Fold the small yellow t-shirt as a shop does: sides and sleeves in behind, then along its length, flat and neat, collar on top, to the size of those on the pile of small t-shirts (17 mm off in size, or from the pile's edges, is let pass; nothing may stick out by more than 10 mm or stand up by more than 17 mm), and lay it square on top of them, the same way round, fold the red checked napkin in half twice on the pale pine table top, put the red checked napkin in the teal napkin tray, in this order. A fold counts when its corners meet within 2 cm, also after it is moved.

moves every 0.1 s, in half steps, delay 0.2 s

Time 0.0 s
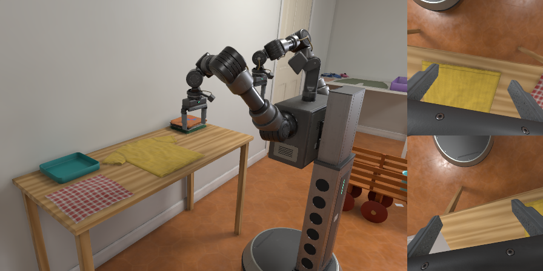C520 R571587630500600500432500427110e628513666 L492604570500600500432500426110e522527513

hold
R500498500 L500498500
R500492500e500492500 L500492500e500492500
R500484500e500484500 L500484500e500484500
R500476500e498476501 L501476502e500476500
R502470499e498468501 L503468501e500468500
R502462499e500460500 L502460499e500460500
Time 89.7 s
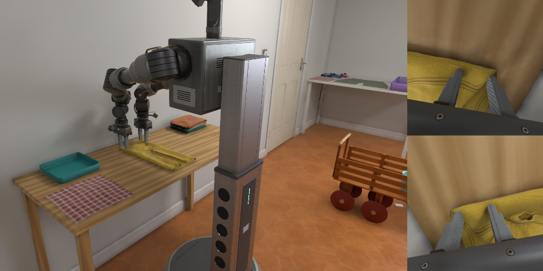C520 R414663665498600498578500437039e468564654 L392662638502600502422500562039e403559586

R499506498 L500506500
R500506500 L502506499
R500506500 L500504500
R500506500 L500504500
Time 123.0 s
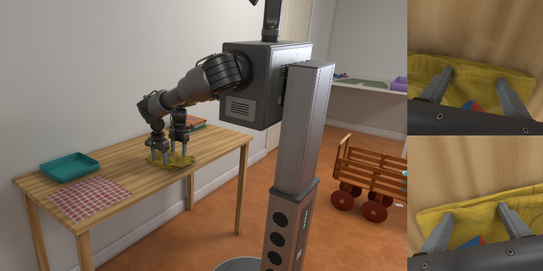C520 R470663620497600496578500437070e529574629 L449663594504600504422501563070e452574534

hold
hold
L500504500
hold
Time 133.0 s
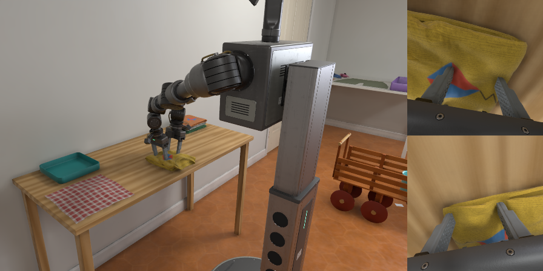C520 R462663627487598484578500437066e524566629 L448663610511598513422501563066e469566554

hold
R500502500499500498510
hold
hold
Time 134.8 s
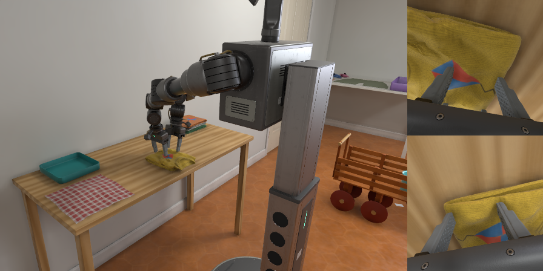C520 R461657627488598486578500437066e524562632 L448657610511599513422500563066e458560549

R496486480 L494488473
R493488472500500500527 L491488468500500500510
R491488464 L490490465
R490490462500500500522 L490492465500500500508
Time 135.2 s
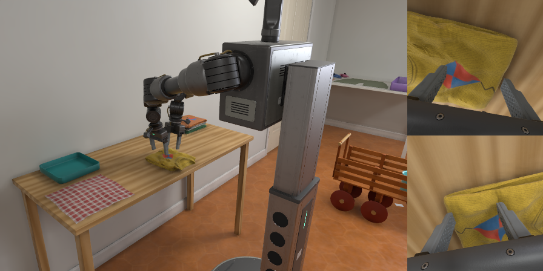C520 R461654625489599487578500437075e524561633 L447654607511599513422500563093e450558542

R491492468 L493494472
R495496478 L497498483499500498500
R499504489 L499504494
R501510497 L500512500
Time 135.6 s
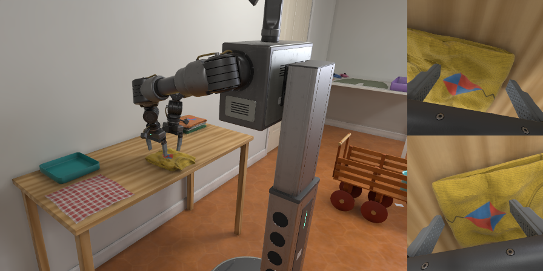C520 R459652618489599487578500437104e522561631 L445652600510599514422499563104e444558536

R501518502 L500520500
R501524502 L502526499
R502530499 L500530500
R499530498 L500530500
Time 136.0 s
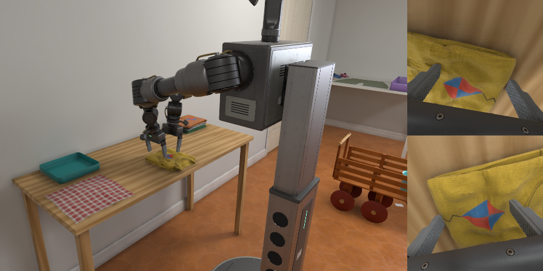C520 R459655617489599487578500437104e522563629 L445655600511599513422500563104e445560536

R499528498 L500528500
R500526500 L502524499
R502522499 L500520500
R500514500 L500514500
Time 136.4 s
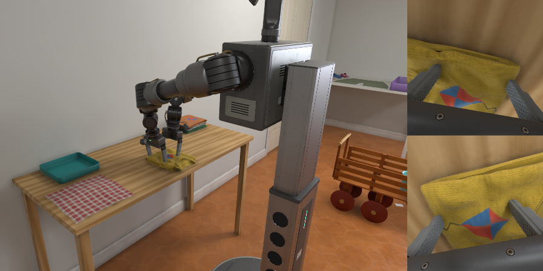C520 R459661617489598487578500437104e521566625 L445661600511599513422500563104e449564538

R501508502 L500508500
hold
hold
hold
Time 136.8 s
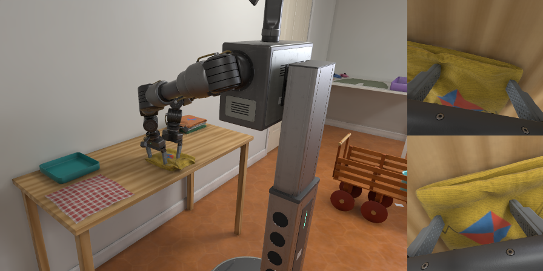C520 R459663617489598487578500437104e521567624 L445663600511599513422500563104e450564539

L500504500
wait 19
R502504499 L501504497
R503504496 L503504496
R505504493 L505504493
R506504490 L508504489
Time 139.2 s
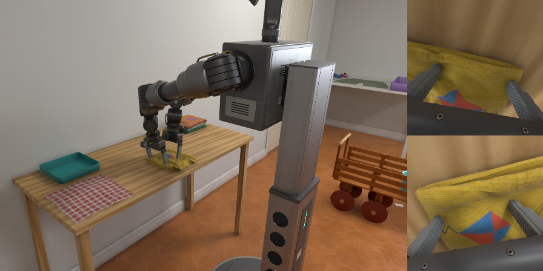C520 R459663617489598487578500437104e521567624 L445663600511599513422500563104e449565538

R508504489 L508504486
R508504486 L508504486
R508504486 L508504486
R508504486 L508504486
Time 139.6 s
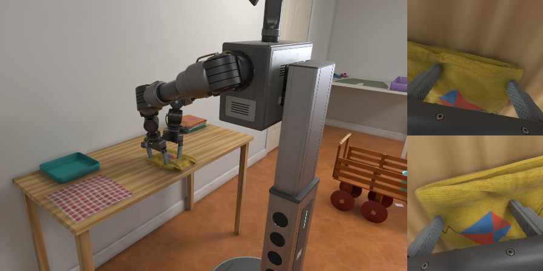C520 R460663615489599487578500437104e522567626 L446663598511599513422500563104e447565535

R509504488 L508504486
R509506488 L508504486
R506504490 L507504487
R504504491 L504504491
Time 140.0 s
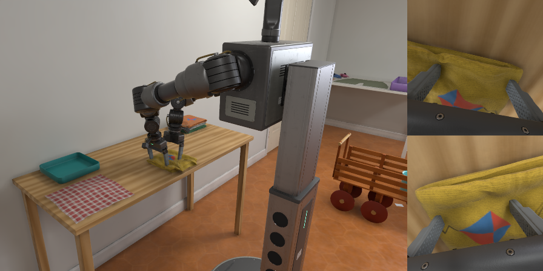C520 R462663613489599487578500437104e524568628 L448663596511598514422500563104e445565533

hold
hold
R502504499
hold
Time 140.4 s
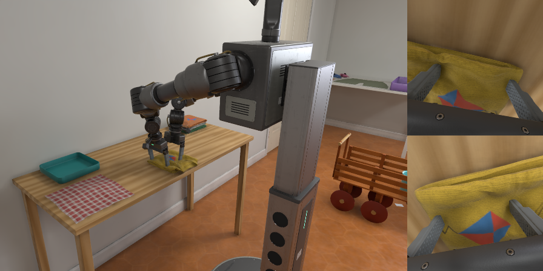C520 R462663611489599487578500437104e524568628 L449663595511598513422500563104e444565532

L501504497
L503504496
R504504495 L503504494
R507504492 L506504490
R508504486e504500507 L508504486
R512504484 L511504483
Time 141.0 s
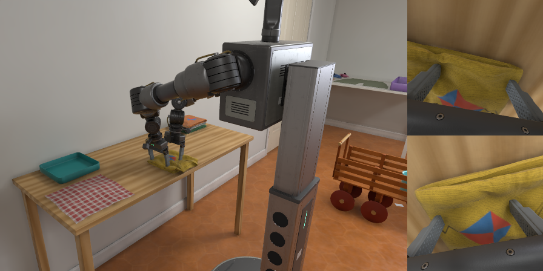C520 R463663611489599487578500437104e524568628 L449663594511599513422500563104e443565531

R513504482 L512504480
R514504481 L513504479
R515504478 L513504479
R515504478 L515504478e489500481
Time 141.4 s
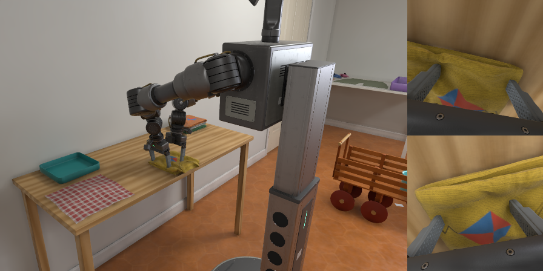C520 R465663607489599487578500437104e526569630 L451663590511598513422500563104e441566527

R515504478 L514504476e489500481
R513504479 L514504476e489502481
R513504479 L515504478
R515504478 L513504479
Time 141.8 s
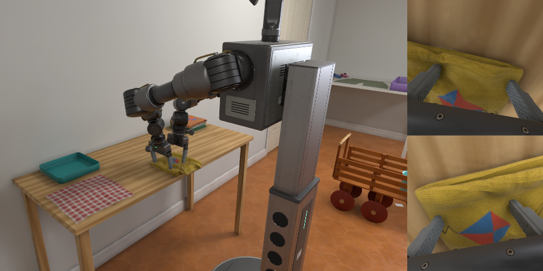C520 R468663603489599487578500437104e527570631 L454663586511598514422500563104e439566523

R515504478 L513504479
R514504481 L513504479
R513504482 L512504480
R510504485 L509504483
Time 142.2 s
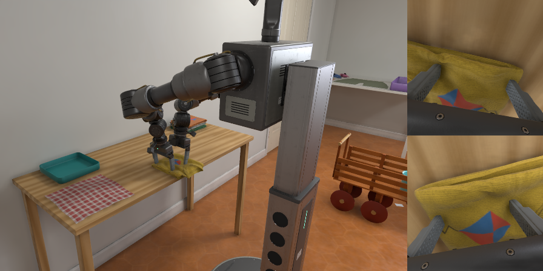C520 R470663599489599487578500437104e529571632 L457663582511598513422500563104e437567520

R508504489 L507504487
R505502493 L505502493
R503498496 L504498495
R502492499 L503490496
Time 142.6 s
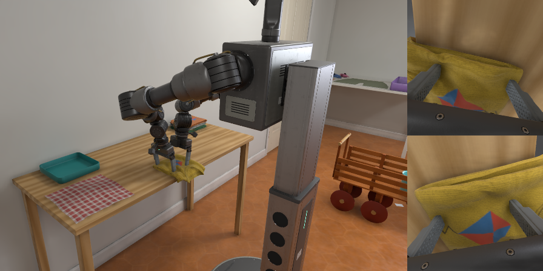C520 R472663597489599487578500437104e529572632 L458663580511598513422500563104e436567518

R500482500 L501482497
R500476500 L499476498
R501474502 L500474500
R502474499 L500472500
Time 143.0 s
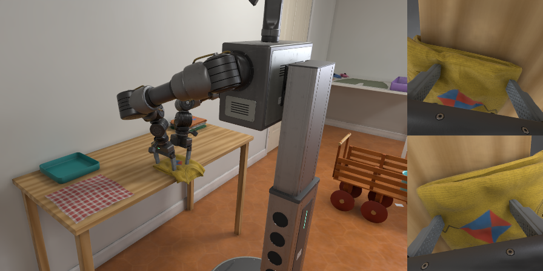C520 R472660597489599487578500437104e529570633 L458660580511599513422500563104e435566517

R500472500 L501472502
R500472500 L500474500
R500474500 L500476500
R502478499 L500478500
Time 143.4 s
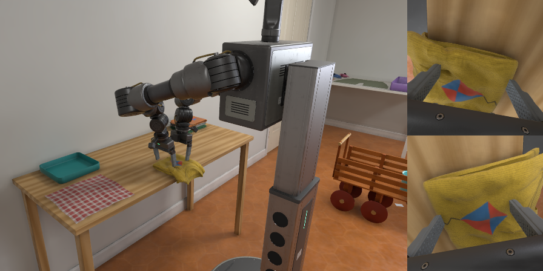C520 R472654597489598487578500437104e529568635 L458654580511599513422500563104e434563517

R500484500 L500482500
R500490500 L500490500
hold
hold
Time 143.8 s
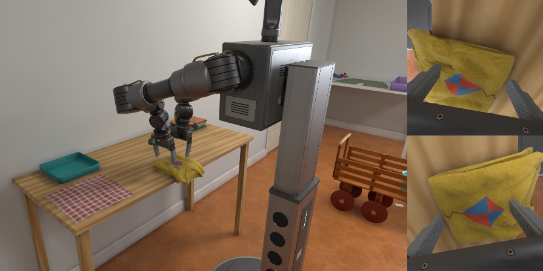C520 R472651597489598487578500437104e529566636 L458651580511599513422500563104e433561517

hold
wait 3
B497500500
B487500499
B473500498
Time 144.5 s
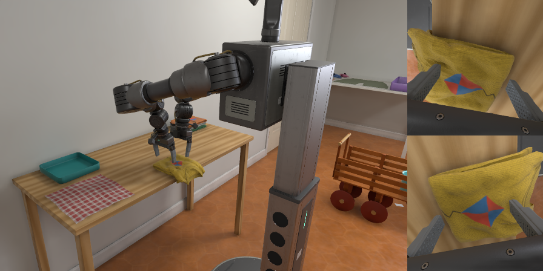C520 R472651597489599487578500437104e529566636 L458651580511599513422500563104e433561516

B460500497
B449500496
B441500495
B438500495
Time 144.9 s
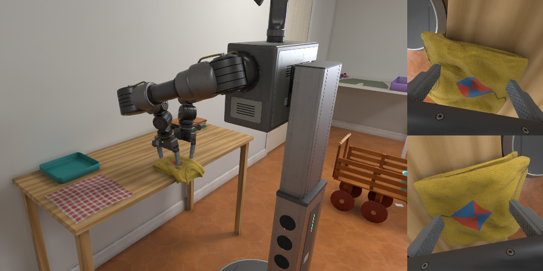C520 R482651590489599486578500437104e542566626 L468651573511599513422501563104e445561507

B438500495
B442500496
B449500496
B460500497
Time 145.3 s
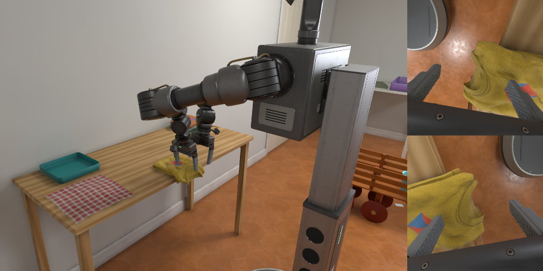C520 R504651573489598487577500436104e564566610 L490651557511599513423500564104e465561492

B472500498
B486500499
hold
hold
